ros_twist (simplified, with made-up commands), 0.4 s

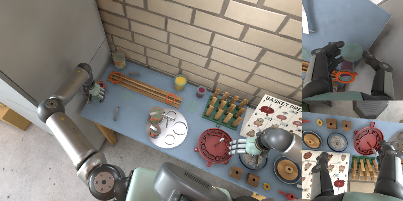R 351 -290 267, -1 0 -100, 0 100 0, 126, tips 0 -75 145, 23 74 147, 0 74 147, -23 74 147. L 526 544 63, 0 0 -100, -17 99 0, 52, tips 0 33 144, 23 -29 146, 0 -37 147, -23 -29 146. Base. Camera 50 68 1291, 40 11 -91, 24 -97 -1

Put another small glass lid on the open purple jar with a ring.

right_twist: {linear: {x: -0.001, y: 0.000, z: 0.000}, angular: {x: 0.00, y: 0.00, z: 0.00}}
right_gripper: {position: 0.126}
right_thumb: {thumb_x: 0.000, thumb_y: 0.000, thumb_z: 0.000}
right_index: {index_x: 0.000, index_y: 0.000, index_z: 0.000}
right_middle: {middle_x: 0.000, middle_y: 0.000, middle_z: 0.000}
right_ring: {ring_x: 0.000, ring_y: 0.000, ring_z: 0.000}
left_twist: {linear: {x: 0.108, y: -0.004, z: 0.135}, angular: {x: 0.00, y: -0.01, z: 0.13}}
left_gripper: {position: 0.037}
left_thumb: {thumb_x: 0.000, thumb_y: 0.000, thumb_z: 0.000}
left_index: {index_x: 0.000, index_y: 0.000, index_z: 0.000}
left_middle: {middle_x: 0.000, middle_y: 0.000, middle_z: 0.000}
left_ring: {ring_x: 0.000, ring_y: 0.000, ring_z: 0.000}
cmd_vel: {linear: {x: 0.000, y: 0.000}, angular: {z: 0.000}}
